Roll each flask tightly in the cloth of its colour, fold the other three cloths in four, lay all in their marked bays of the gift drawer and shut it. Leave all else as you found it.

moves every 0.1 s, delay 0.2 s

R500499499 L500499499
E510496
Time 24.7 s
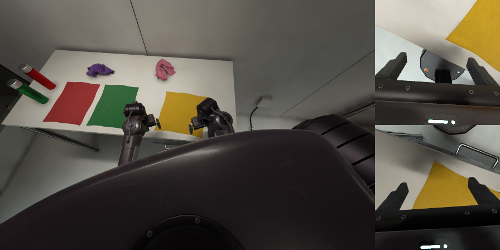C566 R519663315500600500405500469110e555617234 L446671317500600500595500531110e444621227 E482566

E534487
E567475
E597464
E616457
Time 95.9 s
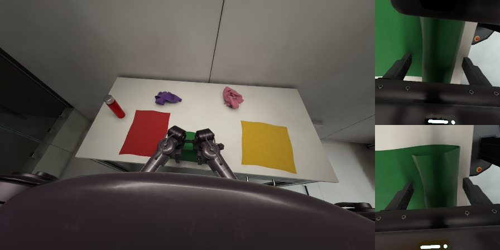C560 R518682305500600496490496401091e560623226 L488682308499600497491497401092e439622234 E505560

R503485501 L501485497
R504486500 L501486498
R503488499 L502488497
R502490499 L501489497
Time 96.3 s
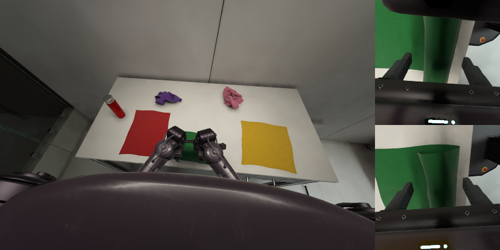C560 R519675306500600500491500400091e562622226 L489675308500600500491500400092e437622233 E505560

R501492499 L500492498
R501495499 L500496498
hold
hold
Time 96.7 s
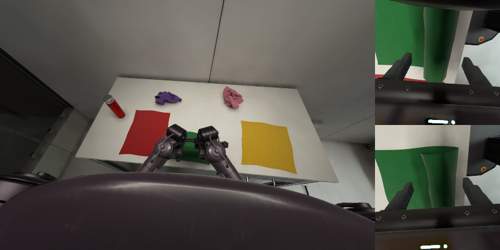C560 R520671306500600500491500400091e562622227 L489671307500600500491500400092e437622233 E505560

hold
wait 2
Re504500506
Re507500510
Re506500511
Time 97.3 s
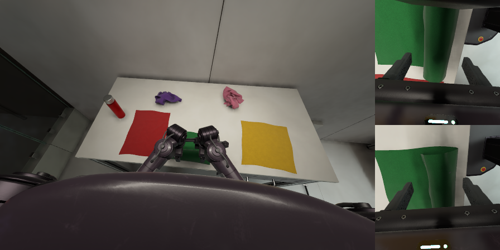C560 R520671306500600499491499400091e563622227 L489671307500600500491500400092e437622233 E505560

Re505500512
Re505499513
Re505499514
Re505499515
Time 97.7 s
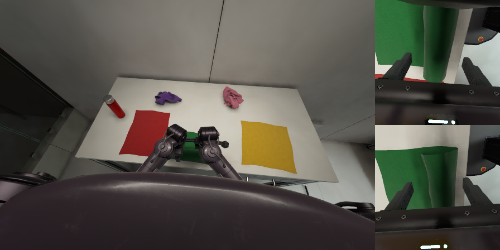C560 R520671306499600500491500400091e566622232 L489671307500600500491500400092e437622233 E505560

Re504499517
Re504498518
Re504497518
R501499500500500500520e504497517 L500499499500500500496
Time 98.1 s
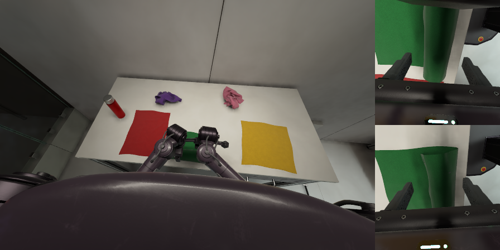C560 R520671306499600500491500400091e568622239 L489671307500600500491500400092e437622233 E505560

R502499502e501499510 L501499498
R504499505e498500501 L503499497
R509499509e495501497 L506500495500500500496
R514498514e494501497 L508500492500500500496
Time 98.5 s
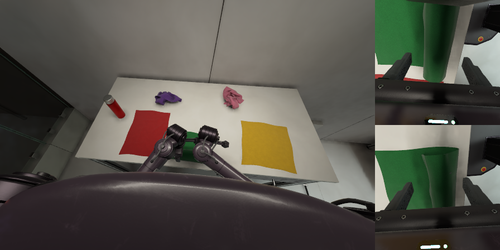C560 R521671307499600500491500400102e569621243 L490671307500600500491500400088e437622233 E505560

R518498519e493501501 L510500490500500500496
R521499523e493500505 L511499490500500500496
R523498525501500499500e493500508 L512499490500500499496
R525498524e493499509 L512500490500499499496
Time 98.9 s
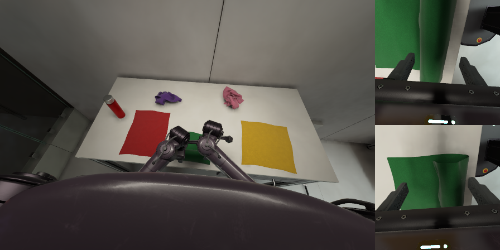C560 R527671314499600499491499400110e566622243 L493671304500600500491500400080e436622234 E505560

R526498522 L511501489500499500496
R526499520501500502500 L509501490500500500496
R524499517501500509500 L506501493500500500496
R522499514501500514500 L503501496500500500496
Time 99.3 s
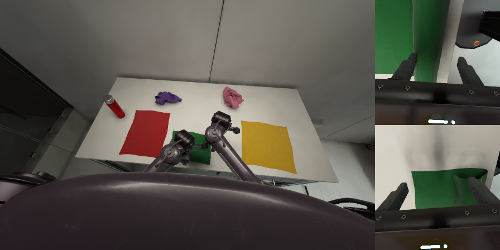C560 R539671325500600500491500400110e563621246 L498672299500600500491500400072e435622234 E505560

R520500511502500515500 L501501498500500500496
R520500510502500515500 L501502498500500500496
R517500509502500514500 L502503498500500500496
R509501504501501508500e491496514 L502502498500500500496
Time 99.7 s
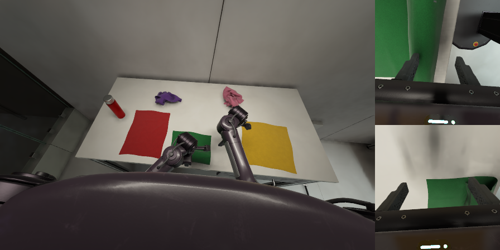C560 R549671331478598502491500400110e548621248 L500672298500600500492500400064e435622235 E505560

R503500500e500499507 L501501499501500500496
L500500499501500500496
L499499498500500499496
L499499498500500499496
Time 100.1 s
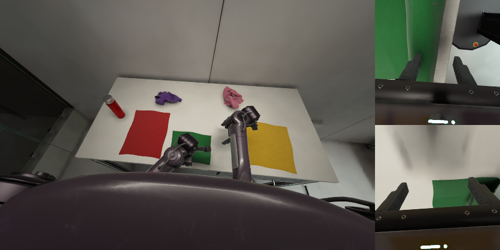C560 R552671333468595503491500400110e546620251 L500674298500600500491500400056e435622235 E505560

L500499499500500500496
L500500500500500500496
L500500500500500500496
L500500499500500500496
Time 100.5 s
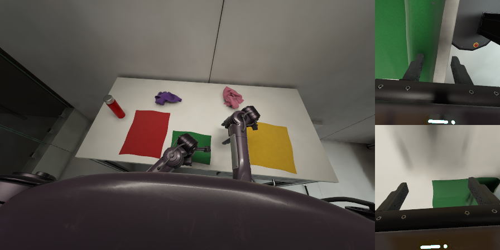C560 R552671333469595503491500400110e546620251 L500673298500600500491500400048e435622235 E505560

L499499499500500500496
L499499499500500500496
L500499499500500500496
L500500499500500500496
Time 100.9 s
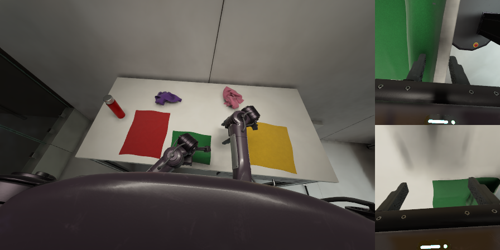C560 R552671333469595503490500400110e546620251 L500673298500600500491500400040e435622234 E505560

L500500499500500500496
L500500499500500500496
L499499499501500500496
L499499499501500500496
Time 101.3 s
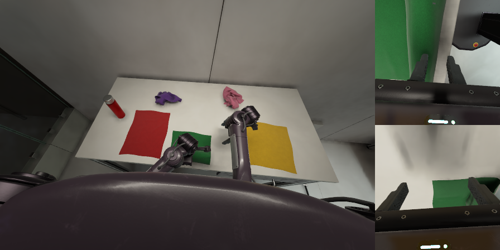C560 R552671333469595503490500400110e546620251 L500673298500600500491500400032e435622234 E505560

L500499499500500500496
L501501499
L501503499
L500503499500501500500
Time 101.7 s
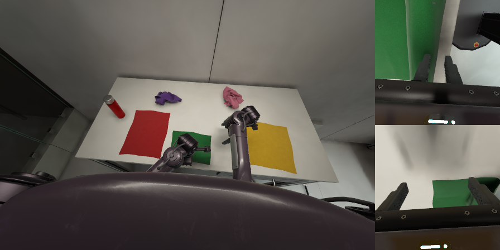C560 R552671333469595503490500400110e546620251 L501673298500600500491500400026e435622235 E505560

L500503498
L500502498
hold
hold
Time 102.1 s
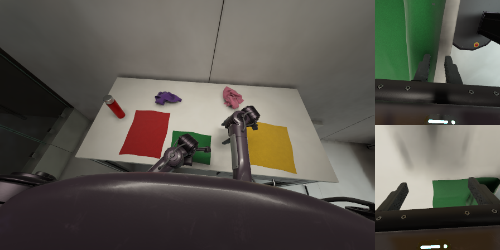C560 R552671333469595503490500400110e546620251 L501675297500600500490500400026e435622235 E505560

L500501499
L500502499
L500503499
L500503499
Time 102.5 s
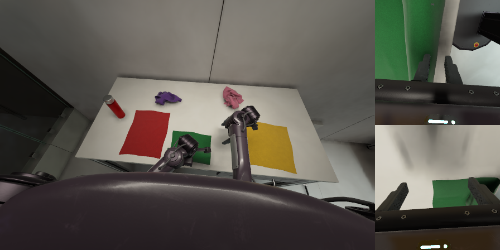C560 R552671333469595503490500400110e546620251 L501676297500600500491500400026e435622235 E505560

L499502500500500501500
L499501501
L500501502
L500500504
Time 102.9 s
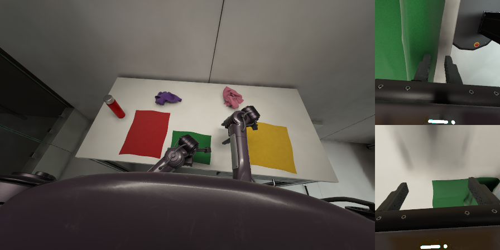C560 R552671334469595503490500400110e546620251 L501676298499600500491500400026e435622236 E505560

L500500506
L501500508
L501501510
L501501511
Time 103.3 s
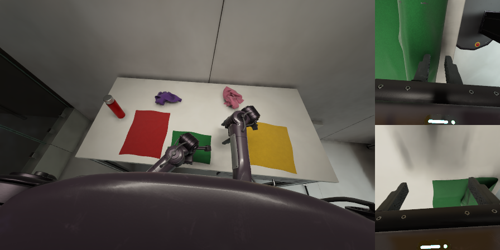C560 R552671333469595503490500400110e546620251 L501676301499600500491500400026e437622237 E505560

L501501512
L501501512
L501501512
L502501512
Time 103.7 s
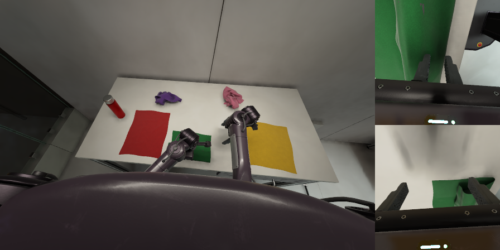C560 R552671333469595503490500400110e546620251 L502677306499600500491500400026e441623240 E505560

L501501512
L501501513
L501501512
L501501512
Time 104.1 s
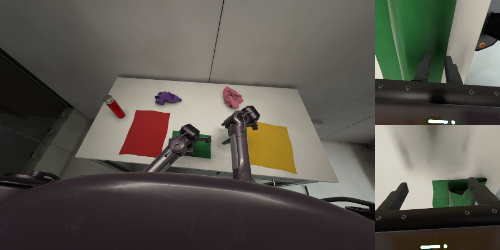C560 R552671333469595503490500400110e546620251 L503678312499600500491500400026e444623243 E505560

L501500512
L501500512
L501500513
L501500513
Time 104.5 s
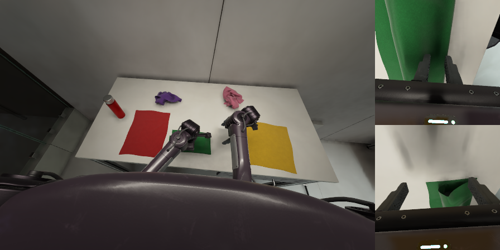C560 R552671333469595503490500400110e546620251 L503678318499600500491500400026e447623247 E505560

L501501512
L501502512
L501502512
L501502512
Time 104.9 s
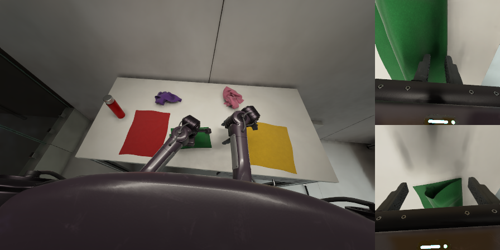C560 R552671333469595503490500400110e546620251 L504679324499600500491500400026e450622251 E505560

L501502511
L501502511
L501503510
L500503508
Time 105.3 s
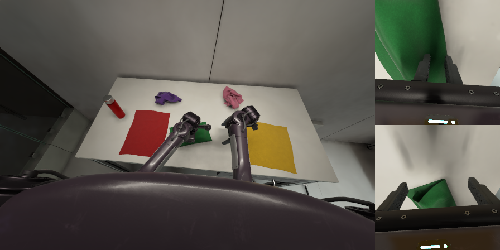C560 R552671333469595503490500400110e546620250 L505680329499600500491500400026e452621255 E505560

L500503505
L500503503
L500502501
hold
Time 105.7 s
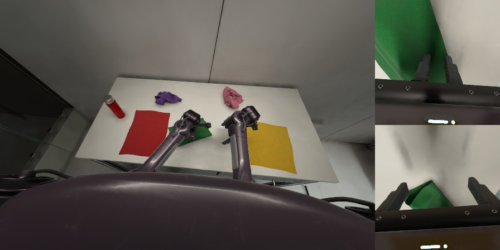C560 R552671333469595503490500400110e546620250 L505682332499600500491500400026e454621258 E505560

hold
L499500499
hold
hold
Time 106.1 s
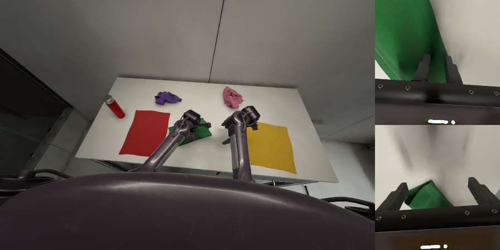C560 R552671333469595503490500400110e546620250 L505682332499600500491500400026e454621258 E505560

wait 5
L500499499
Le499499506
hold
L498499499e500498509
L499499499e500497512
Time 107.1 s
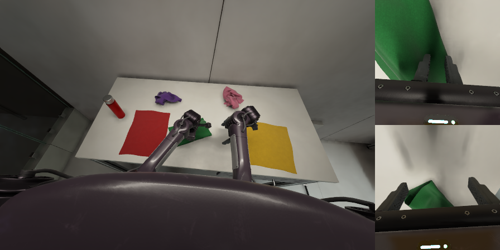C560 R552671333469595503490500400110e546620250 L505682333499600500490500400026e453620259 E505560

Le501496512
Le501496513
Le500496515
Le500495516
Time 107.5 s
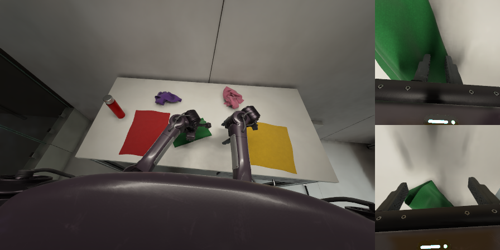C560 R552671333469595503490500400110e546620250 L505682332499600500491500400026e453619263 E505560

Le499494517
Le498493519
R499499499 Le497492521
Le495491522
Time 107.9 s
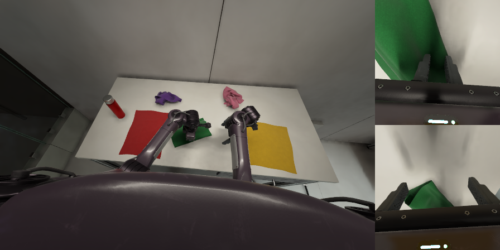C560 R552671333469595503490500400110e546620250 L505682332499600500491500400026e452617270 E505560

Le493490523
Le491488524
Le490487525
L500499499500500499540e490486525
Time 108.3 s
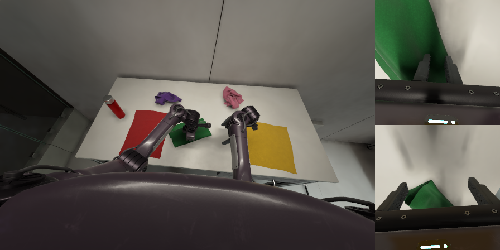C560 R552671333469595503490500400110e546620250 L505682332499600500490500400026e449613279 E505560

L499498499500500500540e493488518
L499495499500500500540e498493509
L501489499500500499540e495487517
L502484498500500499540e487472535
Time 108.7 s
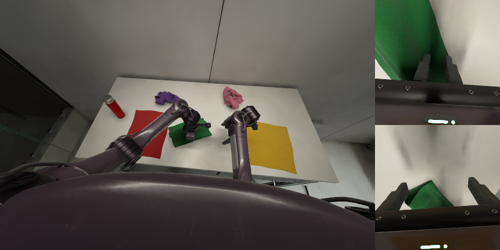C560 R552671333469595503490500400110e546620250 L505682332499600501491501400037e446609286 E505560

L499481498499499500536e485461542
L497480498498496500500e490461535
L497481500496492500500e496468525
L498485502495489499500e501476518
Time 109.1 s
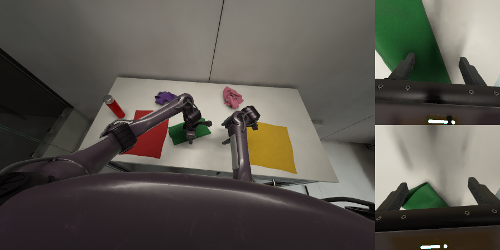C560 R552671333469595503490500400110e546620250 L505675332500600500492500400094e440595300 E505560

L498488506495487499500e503481513
L497490510494486499500e504484510
L496492513494486499500e506485509
L496493516495486499500e507485509
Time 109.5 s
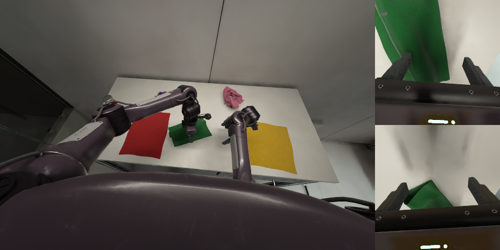C560 R552671333469595503490500400110e546620250 L504669334501600493510493401095e440586307 E505560

L496495516496488499500e508486508
L497497514496490499500e510487507
L497498511497493499500e510488506
L498498507499496500500e507491504
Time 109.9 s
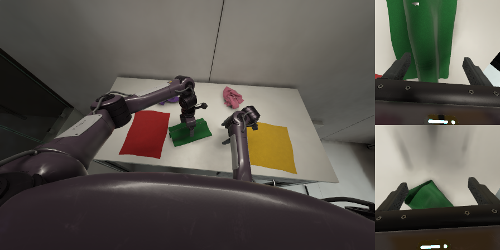C560 R552671333469595503490500400110e546620250 L503667341505599486529485406095e442580310 E505560

L499499503500498500500e506495502
hold
hold
hold
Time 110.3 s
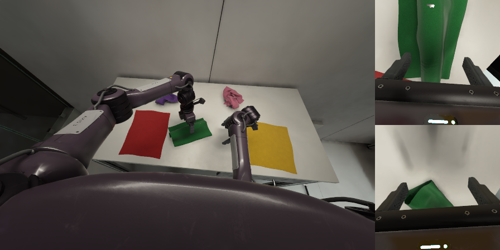C560 R552671333469595503490500400110e546620250 L502667345506599484535483408095e443578311 E505560

L499499499500500500480
hold
L498501500499499499500
L497503501497499499500e507495501
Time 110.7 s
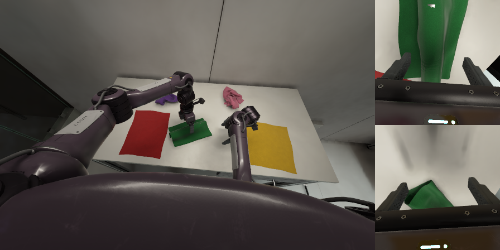C560 R552671333469595503490500400110e546620250 L502667345506599484535483408095e444578311 E505560

L496505502496499498500e511494503
L495507503495498498500
L495511502494498498500
L496514500493498497500e531499498
